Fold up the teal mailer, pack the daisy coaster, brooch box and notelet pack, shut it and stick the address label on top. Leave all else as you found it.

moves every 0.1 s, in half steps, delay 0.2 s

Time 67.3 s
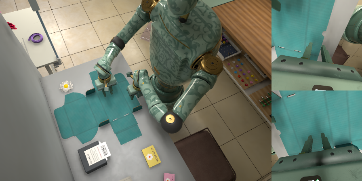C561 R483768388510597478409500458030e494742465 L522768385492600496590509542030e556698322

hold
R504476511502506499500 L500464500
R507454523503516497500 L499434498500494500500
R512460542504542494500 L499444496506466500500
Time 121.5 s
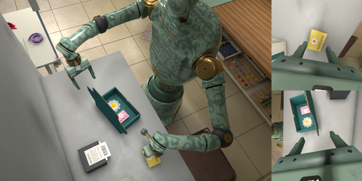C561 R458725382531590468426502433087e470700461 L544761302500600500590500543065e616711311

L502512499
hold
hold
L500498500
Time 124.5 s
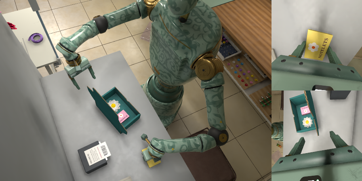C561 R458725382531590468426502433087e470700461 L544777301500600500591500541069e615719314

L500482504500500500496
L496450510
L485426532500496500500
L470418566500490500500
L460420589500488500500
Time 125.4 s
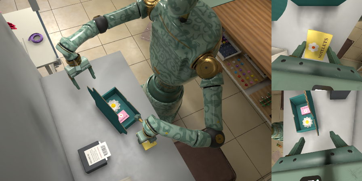C561 R458725382531590468426502433087e470700461 L532752325500600499586500550069e601711310

L411494600501486502500e382510527
L407504597501488502500e381514541
L405506598501488502500e383508553
L406504595501488502500e391504561
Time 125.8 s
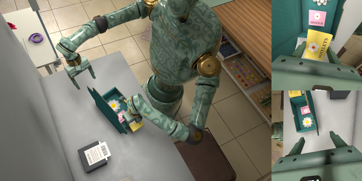C561 R458726382531590468426502433087e470700461 L513750347501600499581500559069e576712315

L413504590501490502500e403504564
L425504577501492502500e421502561
L438502561501492502500e440502554
L460502541501494502500
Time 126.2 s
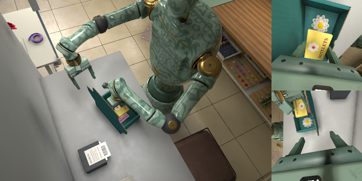C561 R457725382531590468426502433087e470700461 L495751366501600499576500565069e554711329

L484502519
hold
L500500500501500502500
hold
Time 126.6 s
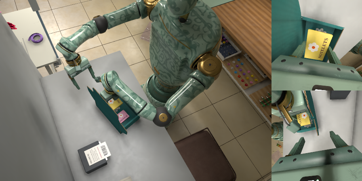C561 R458725382531590468426502433087e470700461 L489751371500600500574500567069e549712334

hold
L504530499
L506562498
L506578498
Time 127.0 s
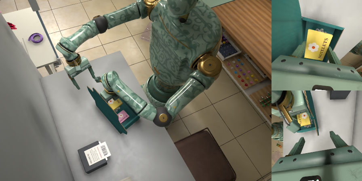C561 R458725382531590468426502433087e470700461 L489754371500600500574500567069e550714334

L502576499
L500562500500502500500
L503546501e511534517
L503524501
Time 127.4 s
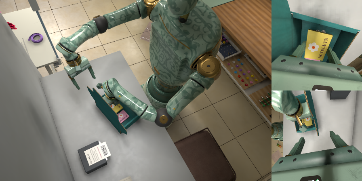C561 R458725382531590468426502433087e470700461 L490770371500600500575500566069e553724337

hold
L500500500
hold
L500500500500500500511
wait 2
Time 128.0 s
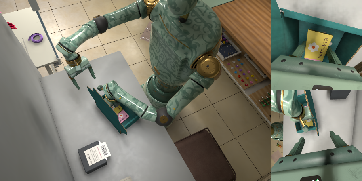C561 R458725382531590468426502433087e470700461 L490773371500600500575500566069e554727339

hold
L501492502
L501460502
L503422497
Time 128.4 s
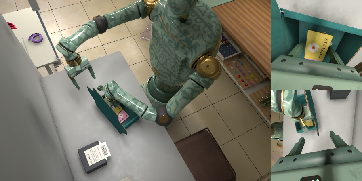C561 R458725382531590468426502433087e470700461 L490773371500600500575500566080e554726339

L517398483503498503500
L534392467506498504500
L557408443509500507500e559454427
L576426425514500509500e592474423
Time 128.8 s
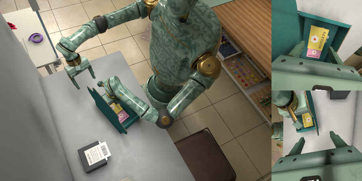C561 R457725382531590468426502433087e470700461 L493753367498600502574500567080e555714329

L585436417515500511500e611480426
L585438417515500511500e617478437
L585438417515500511500e621476448
L585440415517500510500e622472460
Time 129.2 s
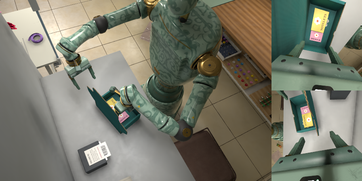C561 R458725382531590468426502433087e470700461 L510738350489599512574500567080e577709314

L574440410517500510500e616474473
L553444410518500512500
L495466427516500513500
L436492448515500511500
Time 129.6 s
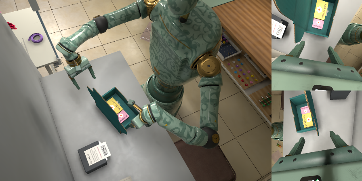C561 R458725382531590468426502433087e470700461 L525725331479595524574499567080e601704308

L418506466512500508500
R498500501 L431508478507500508500
L463502489
L488500496
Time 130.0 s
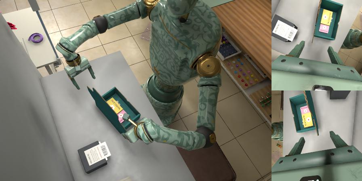C561 R457726382531590468426502433087e470700461 L510725322473590534575498566080e591707309

hold
hold
R510516492500500500460 L494516513500500500460
R518532484499500503460 L489532522500500500460
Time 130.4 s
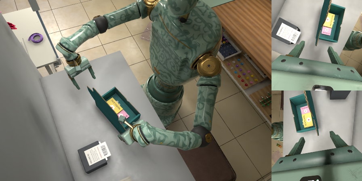C561 R457725382531590468426502433087e470700461 L509725322472590533575498567080e589707310

R517538483499500503467 L488538520500500500463e492532512
R513532489500500500500 L491532514
R507518495 L495518509
hold
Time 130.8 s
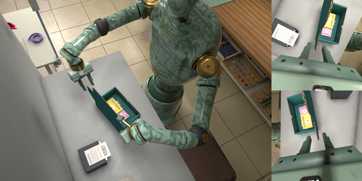C561 R461733379530590468426501433039e472705460 L507732326472590534575498567038e588713312

hold
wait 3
R502498499500500500461 L502498499498500501462
hold
hold
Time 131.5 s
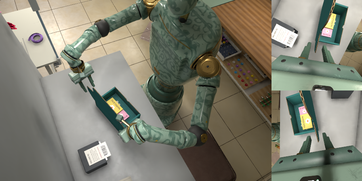C561 R461733378530590468426501433039e472706459 L506733326472590533575498567038e588713312

L501500502
R502500506498516501500 L500500506501484502500
R504500511497546503500 L500500515498454505500
R506500515493566505500 L499502524495434509500
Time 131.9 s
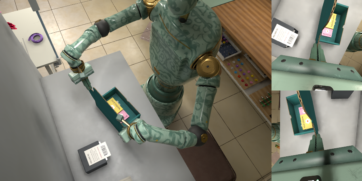C561 R461733378530590468425501434002e471706461 L506733326471590533574499568002e589713312

R510502515490572506500 L498502529494426511500e533518502
R515504511486574508500e502536553 L497506531493426516500e520520507
R516506509484572508500e507534540 L494508533492428518500e506518509
R517508504481572507500e510532526 L491510536493428520500e487522511
